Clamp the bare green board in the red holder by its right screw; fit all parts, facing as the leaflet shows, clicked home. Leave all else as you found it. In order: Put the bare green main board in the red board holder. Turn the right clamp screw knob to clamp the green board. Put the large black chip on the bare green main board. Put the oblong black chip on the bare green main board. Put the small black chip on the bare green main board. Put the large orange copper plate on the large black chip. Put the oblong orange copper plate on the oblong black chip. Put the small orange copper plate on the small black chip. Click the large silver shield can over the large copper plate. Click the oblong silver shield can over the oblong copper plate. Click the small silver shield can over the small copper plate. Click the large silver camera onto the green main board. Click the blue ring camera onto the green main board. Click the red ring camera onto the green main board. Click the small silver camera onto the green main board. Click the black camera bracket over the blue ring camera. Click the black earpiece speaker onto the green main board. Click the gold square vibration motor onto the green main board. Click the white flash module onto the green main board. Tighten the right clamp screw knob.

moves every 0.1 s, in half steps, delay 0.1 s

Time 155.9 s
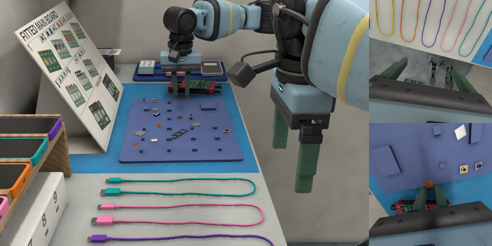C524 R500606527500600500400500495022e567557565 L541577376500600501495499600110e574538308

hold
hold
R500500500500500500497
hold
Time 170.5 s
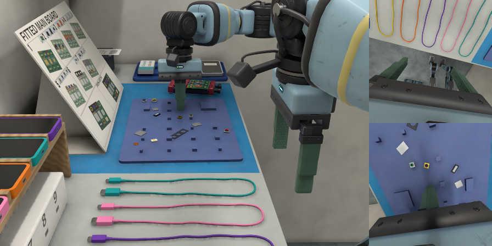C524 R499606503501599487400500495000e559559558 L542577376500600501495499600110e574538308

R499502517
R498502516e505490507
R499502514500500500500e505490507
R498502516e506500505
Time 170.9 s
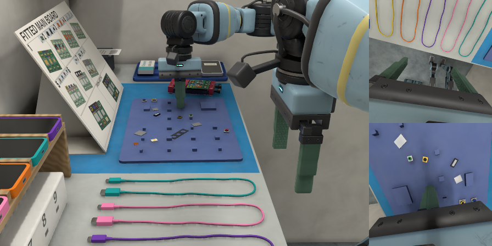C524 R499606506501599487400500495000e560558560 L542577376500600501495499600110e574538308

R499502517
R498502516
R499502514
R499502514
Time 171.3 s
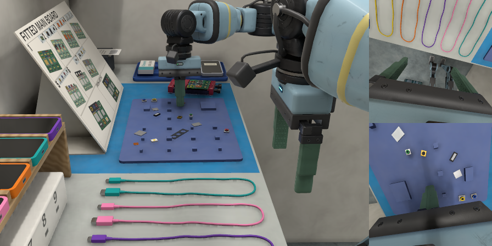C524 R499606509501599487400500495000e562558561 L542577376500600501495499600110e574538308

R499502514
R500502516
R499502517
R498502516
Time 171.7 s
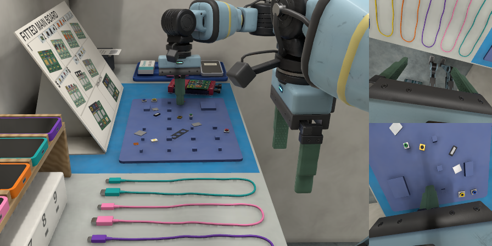C524 R499606512501599486400500495000e563558562 L542577376500600501495499600110e574538308

R499502514500500500500
R498502512497500500500
R500502510
hold
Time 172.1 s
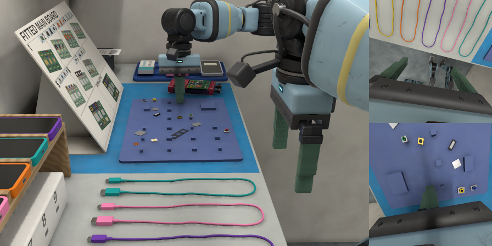C524 R499606515501599485400500495000e564558563 L542577376500600501495499600110e574538308

hold
hold
hold
hold
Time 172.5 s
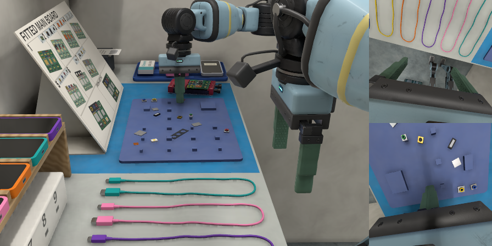C524 R499606515500599485400500495000e564558563 L542577376500600501495499600110e574538308

R499502504498500499500
R500502510
R499502514497500500500
R499502514
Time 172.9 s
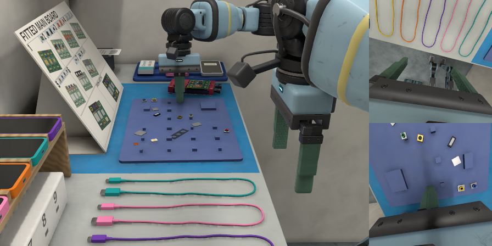C524 R499606516501599484400500494000e565558563 L542577376500600501495499600110e574538308

R499502514498500499500
R498502512
R499502507
hold
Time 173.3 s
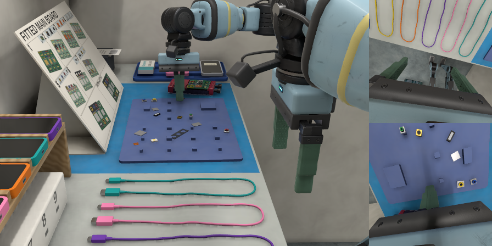C524 R499606519501599483400500494000e566558564 L542577376500600501495499600110e574538308

R500498500
R499494502
R499490514509500502500
R499490530519500502525
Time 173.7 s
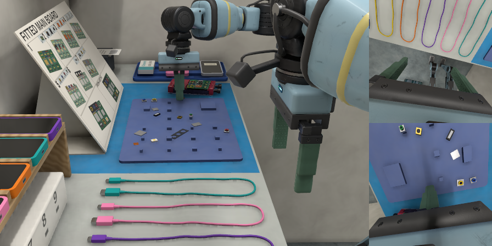C524 R499605519501599483400500495000e566558564 L541577376500600501495499600110e574538308

R498494537523500500500
R497498536522500502500
R498502522514500501500
R501500508
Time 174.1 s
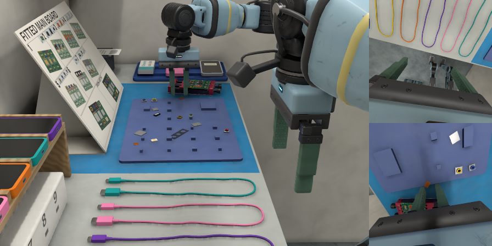C524 R498604526500600498400500495025e566557564 L541577376500600501495499600110e574538308

hold
hold
hold
hold
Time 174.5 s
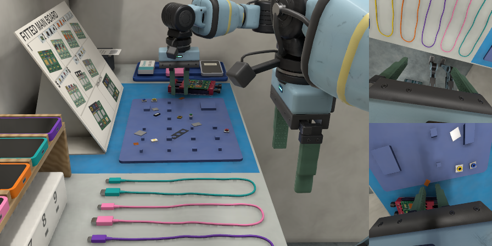C524 R498604527500600500400500495025e566556564 L541577376500600501495499600110e574538308

hold
R501500496500522500493e500496500
R502500491500546500500
R503500487500562500500
R504502485500568500500
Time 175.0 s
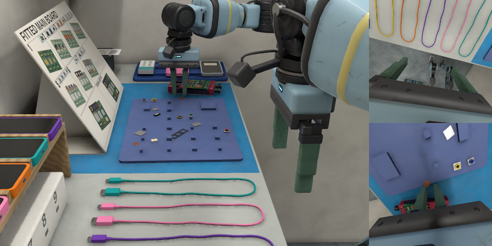C524 R498604527500600500400500506018e566556564 L541577376500600501495499600110e574538308

R504502488502562501500e500498500
R505502491502550501500e502498501
R502508494500532500500
R502516497498518499500
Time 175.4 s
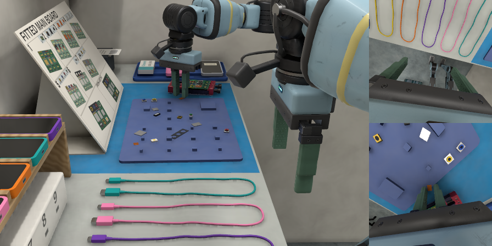C524 R499604524499600500415499553018e565556564 L541577376500600501495499600110e574538308

R501512498
R500504500
hold
hold
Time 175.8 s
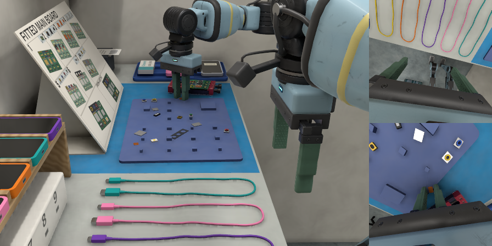C524 R499606523500600499420500560018e565557564 L542577376500600501495499600110e574538308

R500502500500500500494
hold
hold
hold
hold
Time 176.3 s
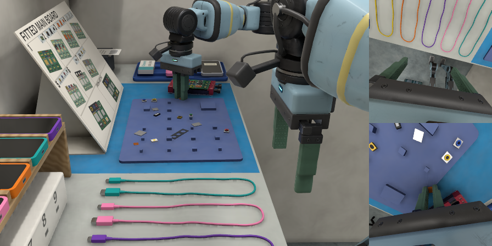C524 R499606523500600500420500560012e565557564 L541577376500600501495499600110e574538308

hold
R500502500501492498500
R500502500501476498500
R501502498500464500500
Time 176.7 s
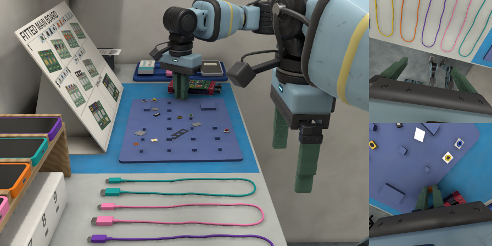C524 R499606524500600500418500557012e565557564 L542577376500600501495499600110e574538308

R501502498498458499500
R501502498498458499500
R501502498500456500500e502496501
R501502498500456500500
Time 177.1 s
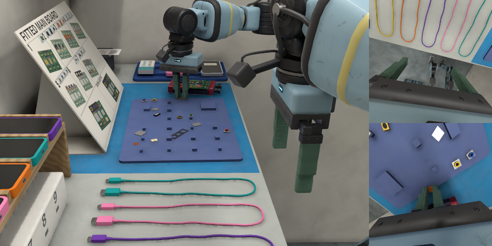C524 R500606524500600500404500529012e565557564 L542577376500600501495499600110e574538308

R500502497498456499500
R500502497498458499500
R500502497500464500500
R501502498500474500500
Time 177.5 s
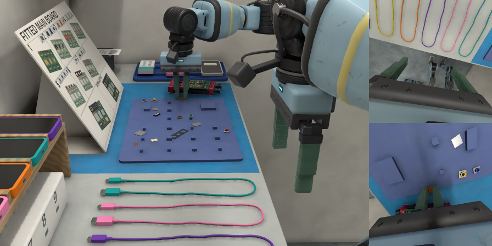C524 R500606523500600500400500498012e565557564 L542577376500600501495499600110e574538308

hold
R500502500500496500506
hold
hold
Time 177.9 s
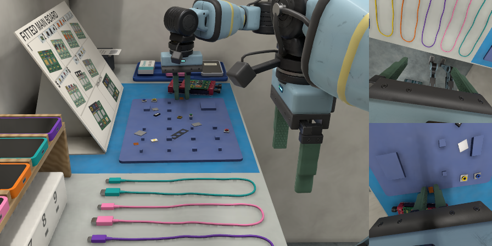C524 R500606523500600500401500489018e565557564 L542577376500600501495499600110e574538308

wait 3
R499498507500504500507
R498490522500510500500
R498486524500510500500
R499490514500506500500
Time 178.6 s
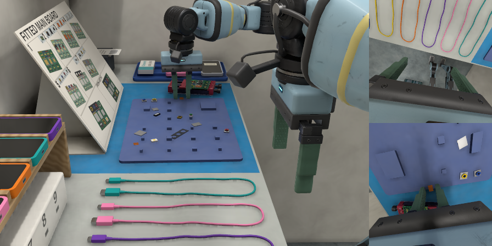C524 R500606524500600500400500491025e566557565 L542577376500600501495499600110e574538308

hold
hold
hold
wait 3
R499504502500500500491
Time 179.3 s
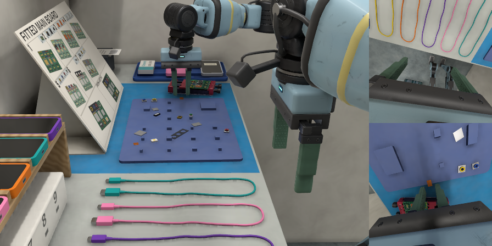C524 R500604527500600500400500495025e567556565 L541577376500600501495499600110e574538308

R499508504
R500512503
R502510501
R500506500
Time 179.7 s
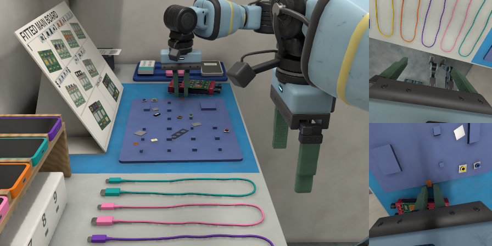C524 R500606527500600500400500495016e567557565 L541577376500600501495499600110e574538308

R500504500
hold
R500500497
hold
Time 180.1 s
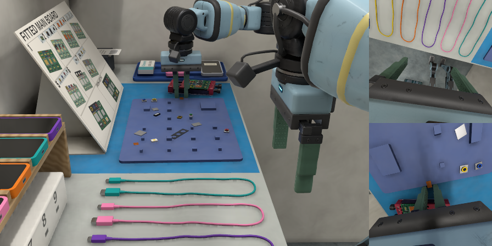C524 R500607527500600500400500495016e567557565 L541577376500600501495499600110e574538308

hold
R500500500
hold
hold
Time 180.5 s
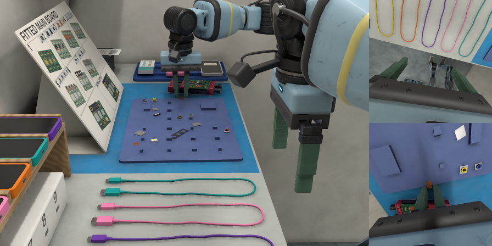C524 R499606527500600500400500495016e567557565 L541577376500600501495499600110e574538308

R500500500500500500497
hold
R500500500500500500497
hold
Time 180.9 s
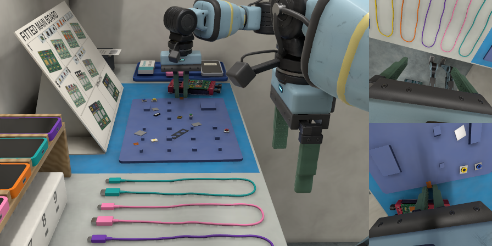C524 R499606527500600500400500495011e567557565 L541577376500600501495499600110e574538308

R500500500500500500497
hold
hold
hold
R500498500
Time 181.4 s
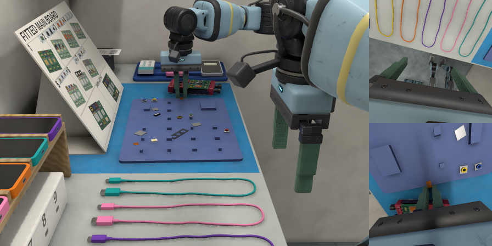C524 R499606527500600500400500495010e567557565 L541577376500600501495499600110e574538308

R500494500
R500486500e496488499
R500482500
R500486500
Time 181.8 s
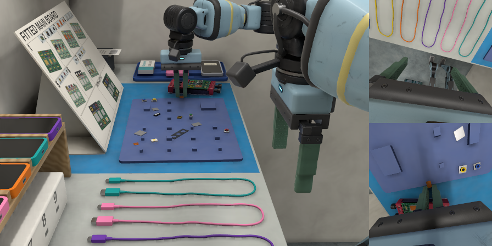C524 R499606527500600500400500495010e567556565 L541577376500600501495499600110e574538308

hold
hold
hold
hold
R506480505500510500500
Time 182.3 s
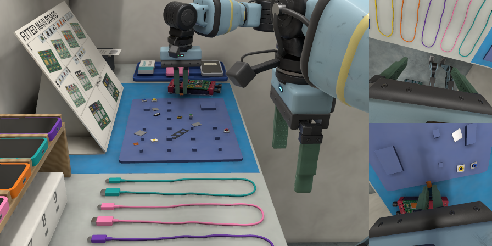C524 R499603527500600500400500495010e567555565 L541577376500600501495499600110e574539308

R513464510500524500500
R518468517500548500500
R522484520500568500500
R524494522501576498500
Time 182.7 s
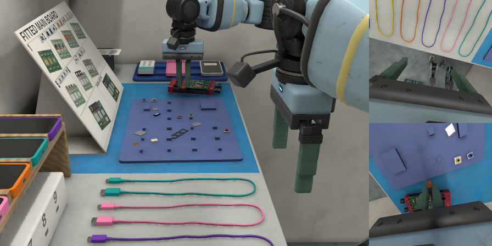C524 R502598529500600500401500514010e569554567 L542577376500600501495499600110e574539308

R524498522501578498500e528496517
R525498520500580500500e528492517
R524500522500580500500
R525502523501578498500
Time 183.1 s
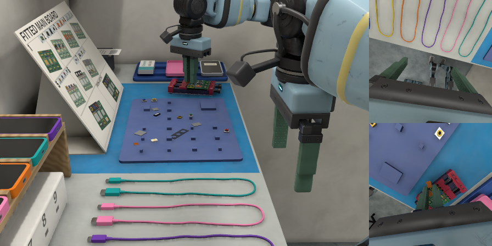C524 R506597533500600500420500560010e574553570 L541577376500600501495499600110e574538308

R524498522502578501500
R523500519502576501500
R522502520500572500500
R519502518500564500500
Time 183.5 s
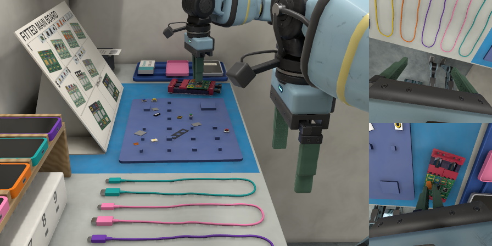C524 R512597538500600500474500597010e580554574 L541577376500600501495499600110e574538308

R516502515500554500500
R514510511501538498500
R509514507501522498500
R505510504500510500500
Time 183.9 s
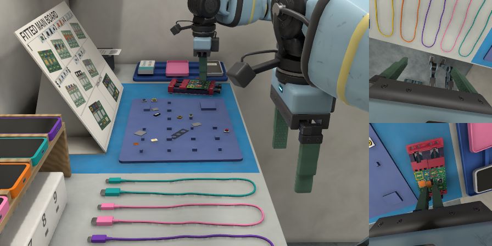C524 R516598542500600500513500599010e584554576 L542577376500600501495499600110e574538308

R502504501
hold
R500500500500500500500
hold
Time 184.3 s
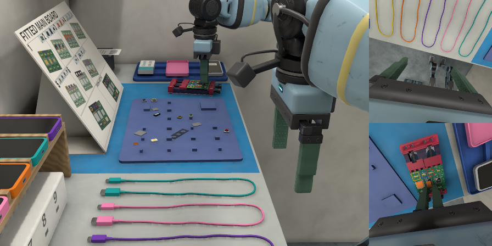C524 R517600542500600500518500598010e585554576 L541577376500600501495499600110e574538308

hold
hold
R500502500
R497504500
R499506502
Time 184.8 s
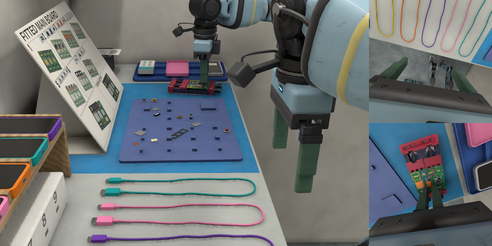C524 R516600542500600500518500598010e585554576 L541577376500600501495499600110e574538308

R500506500
hold
R500504500
hold
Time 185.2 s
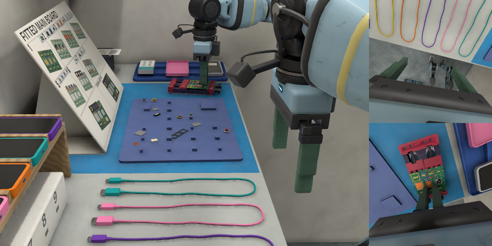C524 R516601542500600500518500598010e585555576 L541577376500600501495499600110e574538308

hold
hold
R501498498
R501496498500502500500
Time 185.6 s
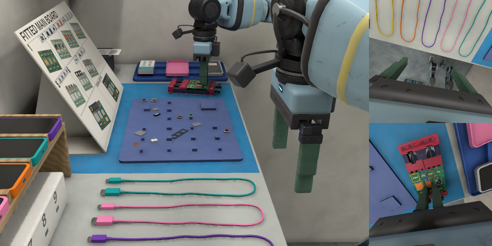C524 R516601542500600500518500598010e585555576 L541577376500600501495499600110e574538308

R500498500
R500502500
hold
hold
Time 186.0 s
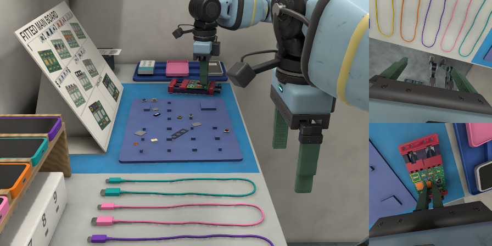C524 R516601542500600500519500598010e585555576 L541577376500600501495499600110e574538308

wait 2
R500498503
hold
R500502500
hold
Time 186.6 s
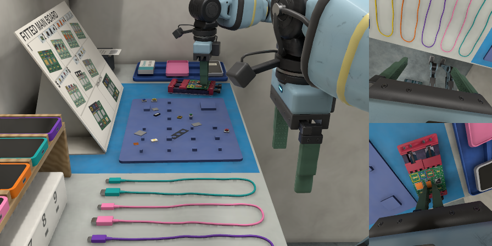C524 R516601543500600500519500598010e586555576 L541577376500600501495499600110e574538308

hold
hold
hold
R500500500500498500505
hold
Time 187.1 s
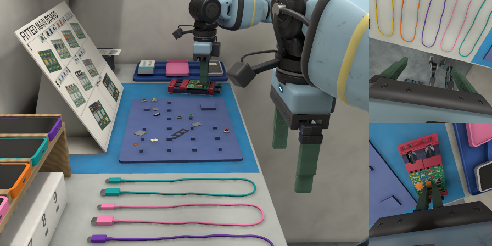C524 R516601542500600500519500598010e586555576 L541577376500600501495499600110e574538308

R500500500500500500500
hold
hold
hold
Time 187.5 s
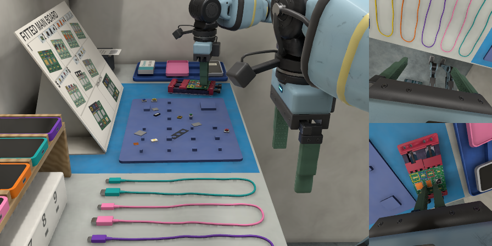C524 R516601542500600500518500598015e586555576 L541577376500600501495499600110e574538308

R500498500500500500508
R500488500
R500480500e502490501
R500484500e502486501
Re500492500
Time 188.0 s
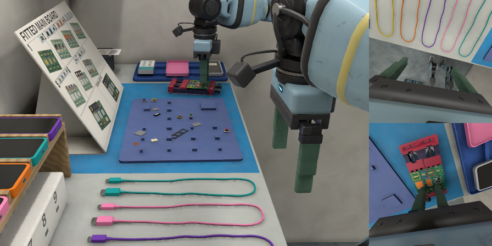C524 R517599542500600500518500598023e585554576 L541577376500600501495499600110e574538308

hold
hold
hold
hold
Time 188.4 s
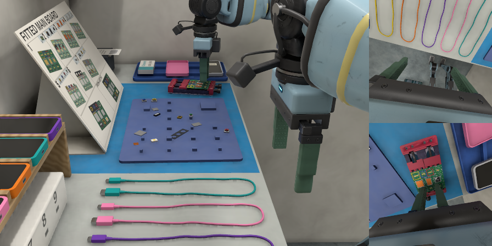C524 R516598542500600500518500598023e585553576 L541577376500600501495499600110e574538308

hold
R487492472500490500500
R473484440500476500503
R460488412500454500500
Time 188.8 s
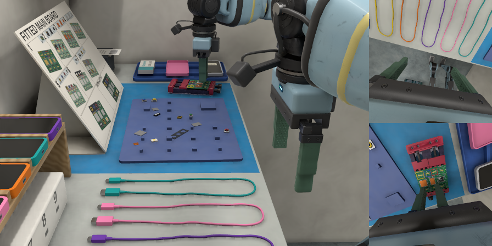C524 R515597538500600500513500599024e584553575 L542577376500600501495499600110e574538308

R454496394500434500500
R450500386500424500500
R450500386498424499500
R452500387498424499500e421496429
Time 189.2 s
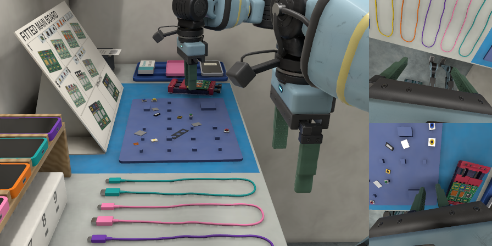C524 R505596516500600500465500594026e567553565 L541577376500600501495499600110e574538308

R452500387499422502500e426492423
R449500388499422502500e427496411
R449500388499424502500e432496405
R450502386500424500500e439496397
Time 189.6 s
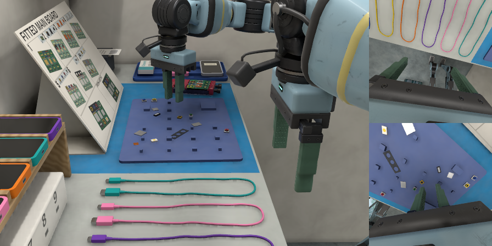C524 R494596491500600500419500559026e550553548 L541577376500600501495499600110e574538308

R452502387500424500500e447496394
R451498389499424502500e456492391
R452500393499426502500
R456500404499434502500
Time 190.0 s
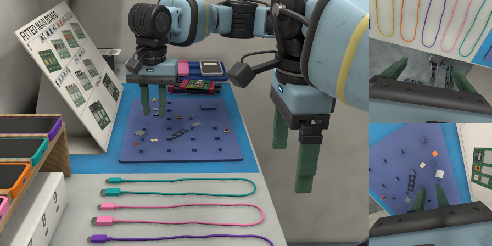C524 R485596470501600500401501513026e538551525 L541577376500600501495499600110e574538308

R464506420500446500500
R474514443499466502500
R483522466499482502500
R492518488
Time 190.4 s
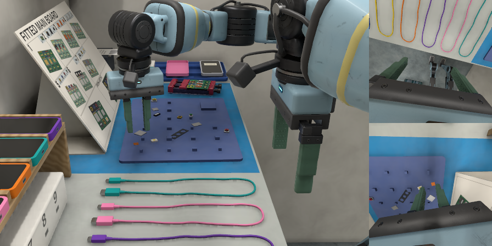C524 R478597452501600500404501473026e534551503 L541577376500600501495499600110e574538308

R497508498
hold
hold
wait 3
R498516506500504500491
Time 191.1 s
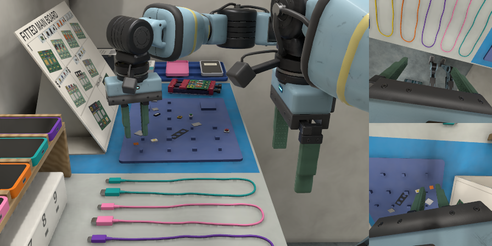C524 R477600450500600500404500471026e534552501 L541577376500600501495499600110e574538308

R496532512500506500500
R497534510
R499524504
R500512500
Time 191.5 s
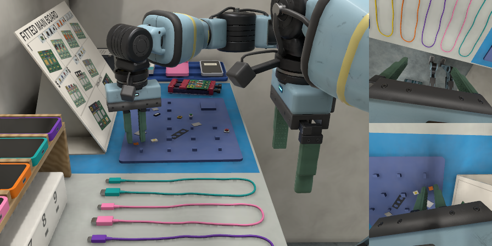C524 R476604451500600500404500473017e534555502 L541577376500600501495499600110e574538308

R500504500
hold
hold
R500502500
R500504500
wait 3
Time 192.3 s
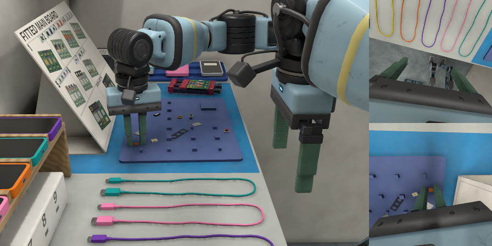C524 R476606452500600500404500473017e534556502 L542577376500600501495499600110e574538308

R500502500500500500496
hold
hold
R500502500501502498500
R496502499501512498500
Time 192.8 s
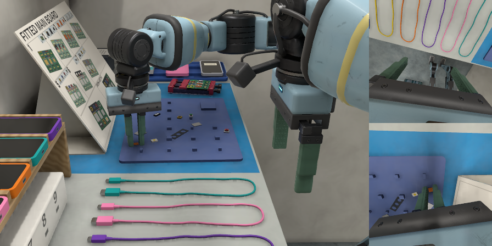C524 R476606452500600499404500473013e534556503 L541577376500600501495499600110e574538308

R491502498502522501500
R488502498502530501500e500492487
R486502499500530500500
R484502500500520500500
